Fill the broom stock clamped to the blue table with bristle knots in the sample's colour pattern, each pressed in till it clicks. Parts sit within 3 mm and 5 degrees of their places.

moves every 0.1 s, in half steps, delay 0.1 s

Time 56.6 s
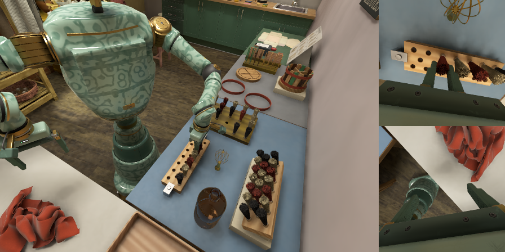C546 R388630328500600500419500442110e316566339 L518658366500600500452500412024e533604437

L499522503
L501524502
L499516503500500500500
L500502504
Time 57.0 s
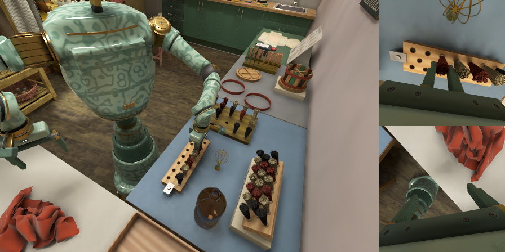C546 R387630329500600499419500441110e317566339 L518659365500600500452500412024e532604437

L500494504
hold
L499494503
hold
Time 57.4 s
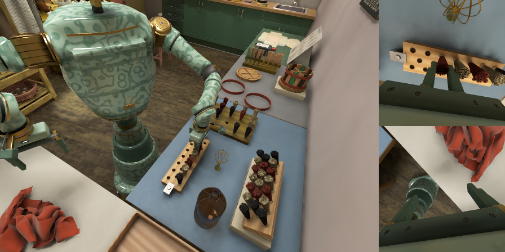C546 R388630328500600500419500442110e316566339 L518659365500600500452500412024e533604437

hold
L499494503500500500510
L499494503500500500506
hold
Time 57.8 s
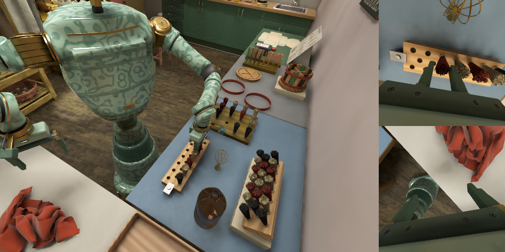C546 R388630328500600500419500441110e316566339 L518658366500600500452500412034e533604437

hold
L504482502e503498501
L511452507
L534444522500500500512
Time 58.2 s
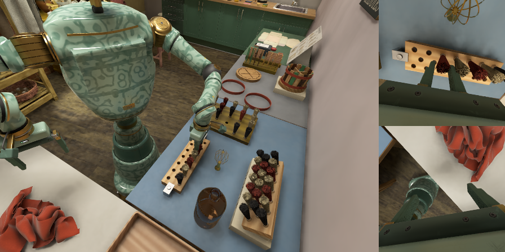C546 R388630328500600500419500442110e316566339 L518656366500600500452500412031e533603438

L569458543
L588484555
L594500559
L593504557
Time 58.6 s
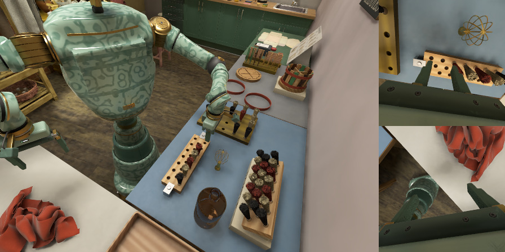C546 R388630328500600500419500441110e316566339 L533649375500600499452499412042e539598446

L595504556
L595504556e506498547
L596504558
L594504559
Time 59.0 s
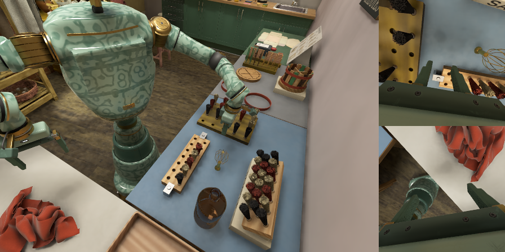C546 R388630328500600500419500442110e316566339 L553650387499600500452499412042e541597458

L595504556
L595504556
L595504556
L588502553
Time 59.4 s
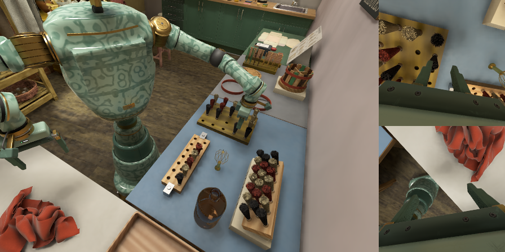C546 R388630328500600500419500442110e316566339 L574651399499600500452499412042e542595464

L578502547
L562500536
L544500523
L526500513
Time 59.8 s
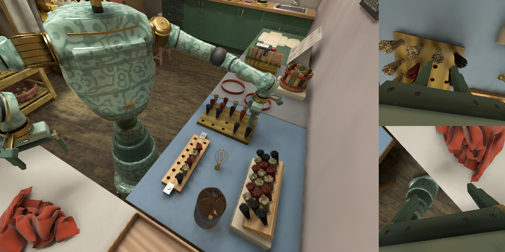C546 R388630328500600500419500442110e316566339 L589652408499600500452499412042e543594464

L510500506
hold
hold
L497518502499500498500
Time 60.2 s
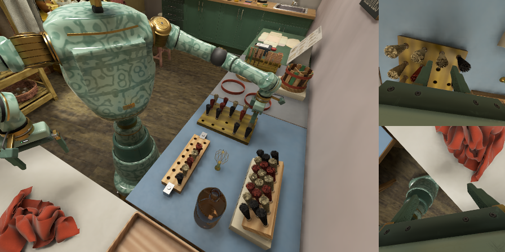C546 R388630328500600500419500442110e316566339 L592652409499600500452500412042e543593463

L495536503
L495538503
L498528501
L498516501
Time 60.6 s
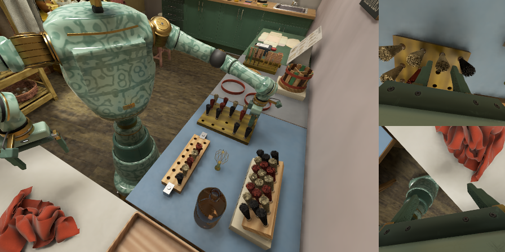C546 R388630328500600500419500441110e316566339 L591659410500600500452500412042e542596464

hold
L500500500
L500498500500500500460
L500498500500500500460
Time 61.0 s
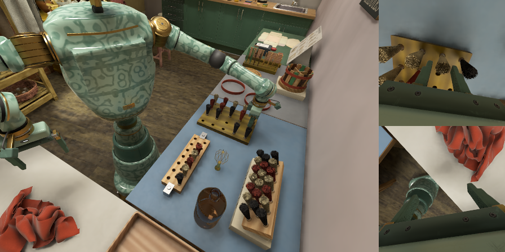C546 R388630328500600500419500442110e316566339 L591660410500600500452500412042e542597463

L500498500500500500467
hold
hold
hold
L498474501
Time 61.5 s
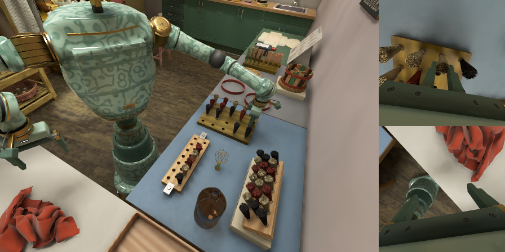C546 R388630328500600500419500442110e316566339 L591660410500600500452500412024e542597463

L497444499
L493418500
L484406496
L462410487
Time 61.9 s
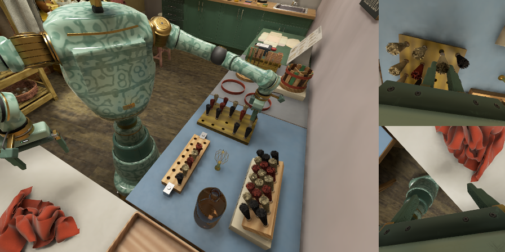C546 R388630328500600500419500442110e316566339 L590647409500600499452500412024e543593465

L442424476
L422450465
L409476458
L402494455
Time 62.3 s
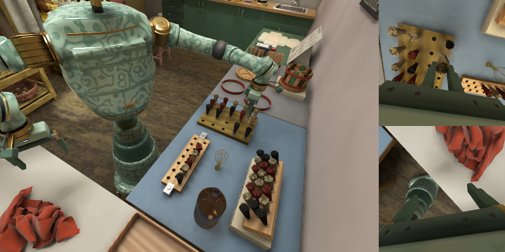C546 R388630328500600500419500442110e316566339 L577633403501600500452500412024e545587469

L401500453
L401502453
L398502453
L398502453501500502500
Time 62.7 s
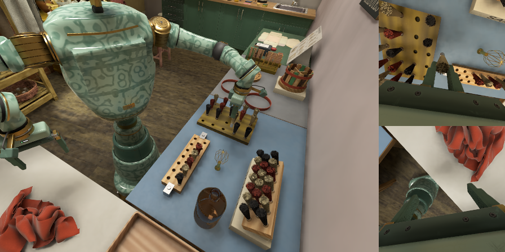C546 R388630328500600500419500442110e317566339 L556633393501600500452500412024e545587466

L401500453
L404500454e493508448
L407504455e489512446
L417526456e485522446
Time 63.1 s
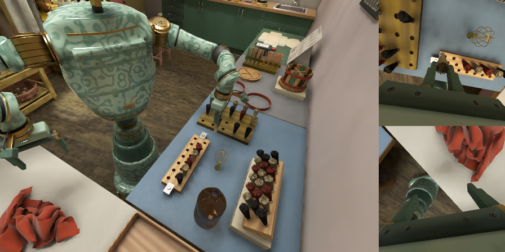C546 R388630328500600500419500442110e317566339 L535633383501600500452500412024e544588457

L432550459
L458566471
L485566481
L499556491
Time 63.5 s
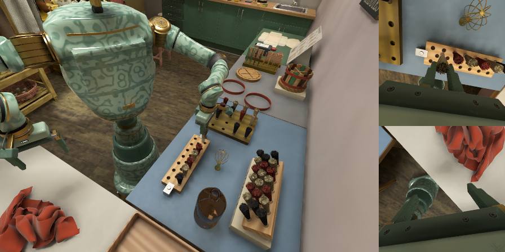C546 R388630328500600500419500441110e316566339 L523644376500600500452501412024e540595447

L501538497
L502518499
hold
hold
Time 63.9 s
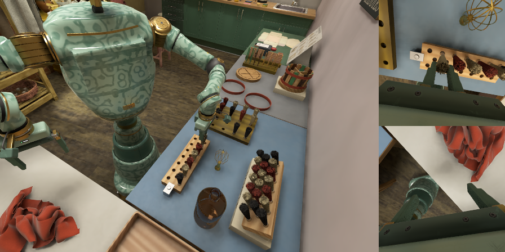C546 R388630328500600500419500442110e316566339 L523651375500600500452500412024e538600446

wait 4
L501498502
hold
hold
hold
L498508501
L497516499
L497518499
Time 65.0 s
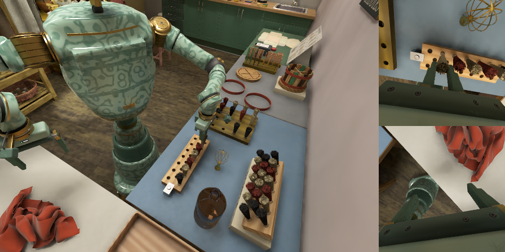C546 R388630328500600500419500442110e316566339 L523652375500600500452500412024e538600447

L498516501
L498524501
L500534500
L500530500
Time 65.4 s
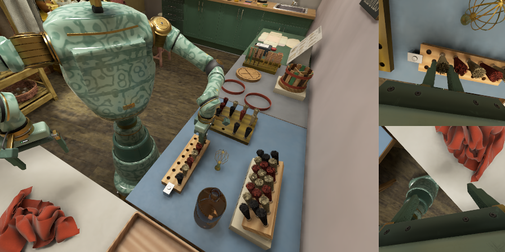C546 R388630328500600500419500442110e316566339 L523656375500600500452500412024e537602447

L500524500
L503526501e492520502
L501524502
L501512502
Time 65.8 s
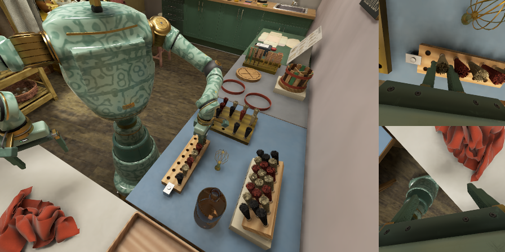C546 R387630329500600499419500441110e316566339 L523658375501600500452500412024e536604447

L501498502
L501496502
hold
hold
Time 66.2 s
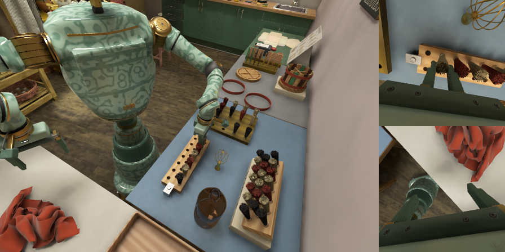C546 R388630328500600500419500442110e316567339 L523658375500600500452500412024e536604447

hold
L501496502501500502510
L501496502501500502506
L501492502
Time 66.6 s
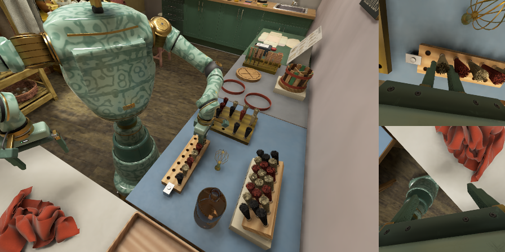C546 R388630328500600500419500442110e316566339 L523658375500600500452500412034e536604447

L505470504
L513448511500500500512
L542454529
L571474547
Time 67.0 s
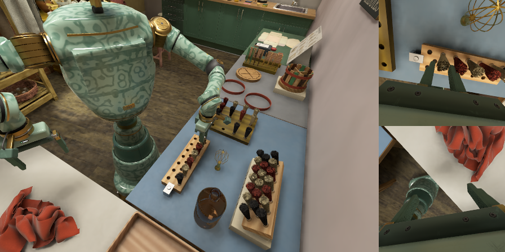C546 R388630328500600500419500442110e316566339 L524652375500600500452500412042e538601448

L585494555
L587504554
L587508554
L585508555e502498547
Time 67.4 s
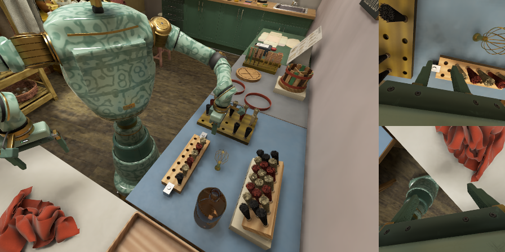C546 R388630328500600500419500441110e316566339 L541649386500600500452500412042e542597459

L584506553
L583506551
L574506545
L562506538
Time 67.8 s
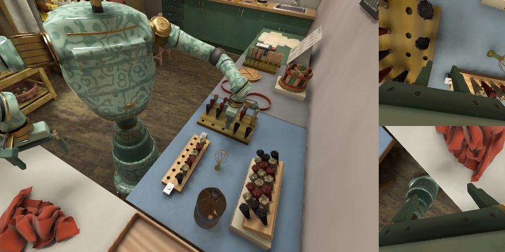C546 R388630328500600500419500442110e316566339 L559651397499600500452500412042e542595468

L545502529
L530500520
L515500510
hold
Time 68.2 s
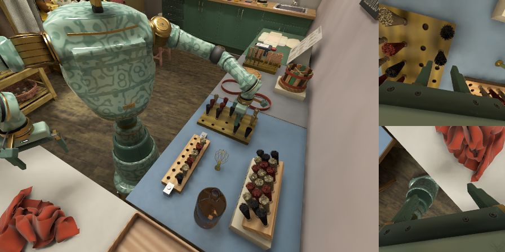C546 R388630328500600500419500442110e316566339 L570652404499600500452500412042e542594471

hold
hold
hold
L498518501
L498536501
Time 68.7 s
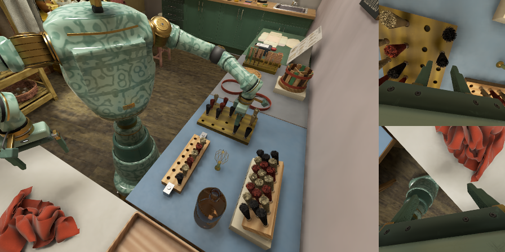C546 R388630328500600500419500442110e316566339 L570652404500600500452500412042e542594471

L498540501
L498530501
L498516501
L500504500
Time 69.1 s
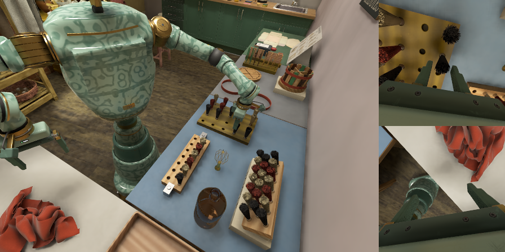C546 R388630328500600500419500441110e316566339 L570660404500600500452500412042e541597471

hold
L500498500500500500460
L500498500500500500460
L500500500500500500461
hold
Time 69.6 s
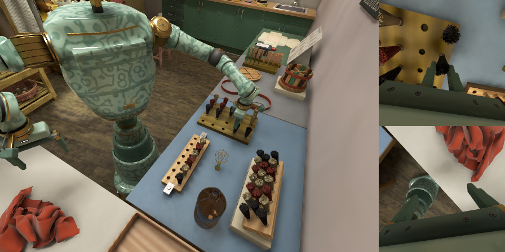C546 R388630328500600500419500442110e316566339 L570660404500600500452500412025e541598471

hold
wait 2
L498472501
L498440501
L490412499
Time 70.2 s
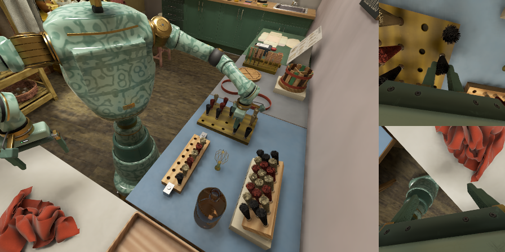C546 R388630328500600500419500442110e316566339 L570658404500600500452500412024e542597471

L479400496
L456408484
L433426472
L412456463
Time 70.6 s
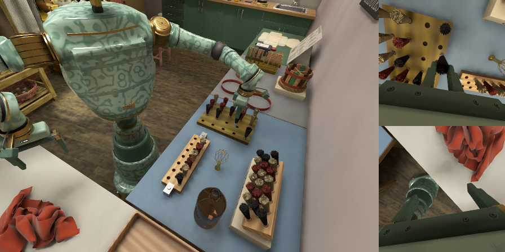C546 R388630328500600500419500442110e316566339 L566639402500600500452500412024e544589472

L400482459
L394496457
L396504456
L403524457e492524451
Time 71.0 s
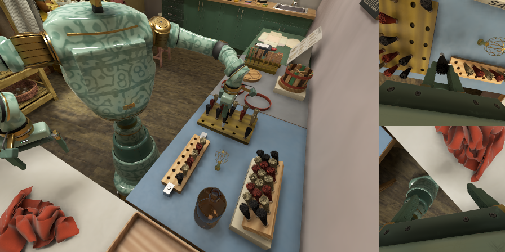C546 R388630328500600500419500442110e317566339 L546633394501600500452500412024e545587467

L419544459e487538450
L450564469
L479572480
L496560489
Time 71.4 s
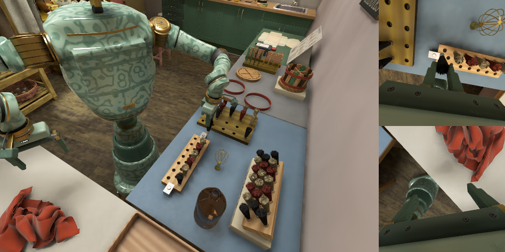C546 R388630328500600500419500442110e316566339 L529641386500600500452500412024e542594457

L500542496
L500520500
hold
hold
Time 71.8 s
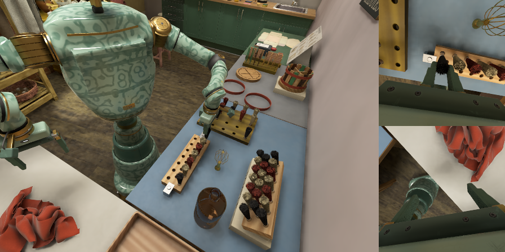C546 R388630328500600500419500442110e316566339 L528651384500600500452500412024e540599456

L499508498
L499516498
L499518498
L499516498
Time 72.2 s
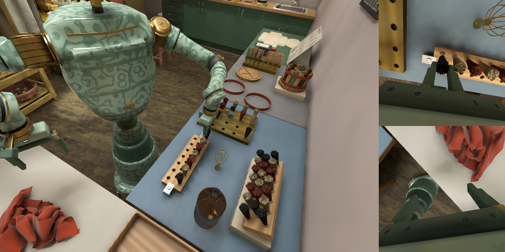C546 R388630328500600500419500442110e316566339 L528653384500600500452500412024e540600456

L500524500
L501534502
L500530500
L498522501
